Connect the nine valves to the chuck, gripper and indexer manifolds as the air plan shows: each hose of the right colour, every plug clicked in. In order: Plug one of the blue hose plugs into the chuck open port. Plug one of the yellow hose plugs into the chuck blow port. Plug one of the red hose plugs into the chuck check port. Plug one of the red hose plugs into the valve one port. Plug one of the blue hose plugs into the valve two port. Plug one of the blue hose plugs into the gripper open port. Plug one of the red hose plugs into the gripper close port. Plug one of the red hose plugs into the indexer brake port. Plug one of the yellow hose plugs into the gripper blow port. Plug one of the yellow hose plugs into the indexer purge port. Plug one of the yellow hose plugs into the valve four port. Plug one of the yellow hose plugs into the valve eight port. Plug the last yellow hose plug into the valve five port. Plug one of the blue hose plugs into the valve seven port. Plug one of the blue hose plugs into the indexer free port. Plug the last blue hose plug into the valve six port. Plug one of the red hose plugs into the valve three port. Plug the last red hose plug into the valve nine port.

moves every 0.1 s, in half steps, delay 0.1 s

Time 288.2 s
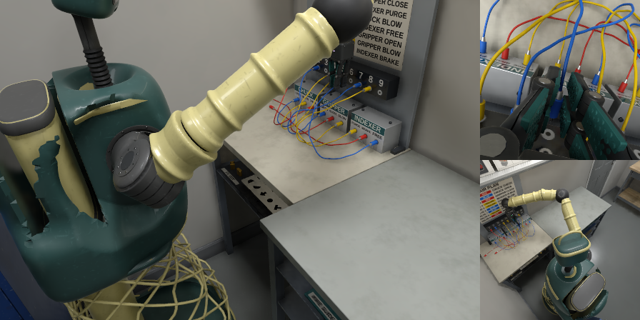C534 R577626550500600500451500587012e549541436

R513502515
R518502515
R516500512
R513500508
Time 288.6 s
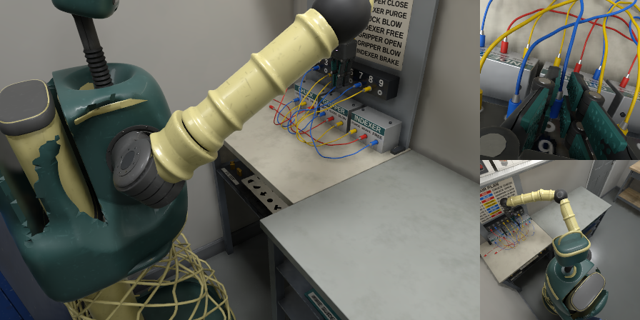C534 R580626552500600500451500587012e549542439

R513500506e506512504
R513500506
R515500508
R516500510
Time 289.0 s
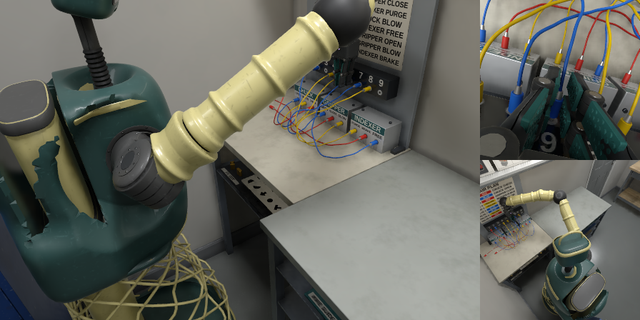C534 R583626554499600499451500587012e550545441

R516500510
R516500510
hold
hold
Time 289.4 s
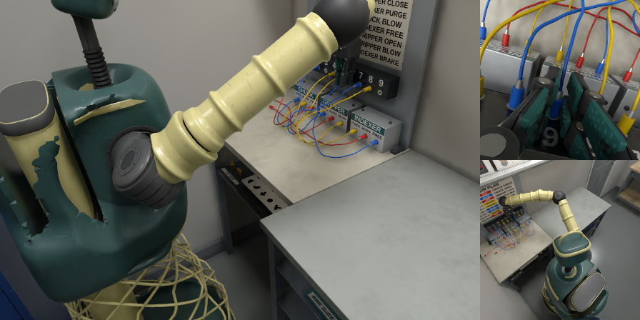C534 R584626554499600499451500587012e550545442

R503500501
R497500499
hold
hold
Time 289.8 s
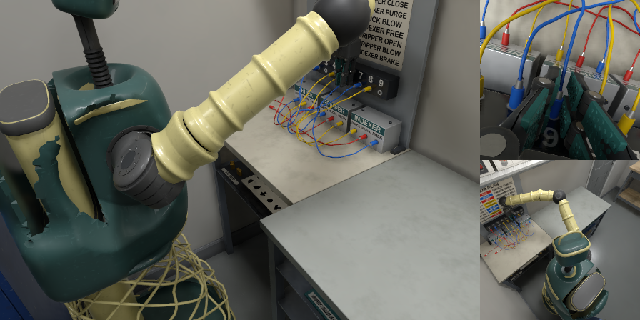C534 R584626554500600500451500587012e549544441

R498500501500500500512
R500500500
hold
hold
